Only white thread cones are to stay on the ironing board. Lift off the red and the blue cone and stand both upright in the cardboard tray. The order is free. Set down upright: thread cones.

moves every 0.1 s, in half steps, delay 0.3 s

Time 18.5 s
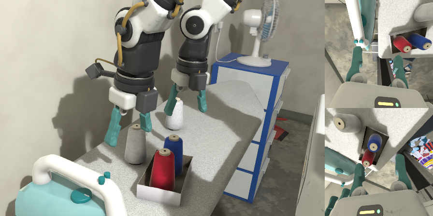C523 R517570417498600504592501538072e573465399 L487570381494600507568499573072e536467338

hold
hold
hold
hold
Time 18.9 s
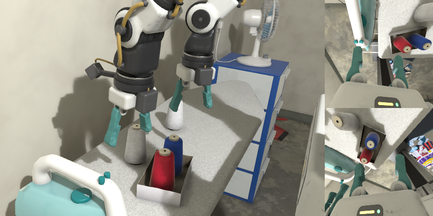C523 R519568416498600504592500538072e576463398 L487570381494600507568499573072e536467338

hold
hold
hold
hold
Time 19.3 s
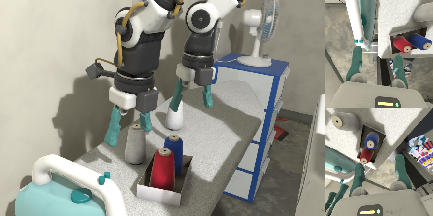C523 R519568416498600504592500538072e576463398 L487570381494600507568499573072e536467338

hold
hold
hold
hold
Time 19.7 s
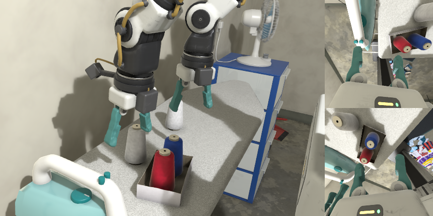C523 R519568416499600504592500538072e576463398 L487570381494600507568499573072e536467338

done
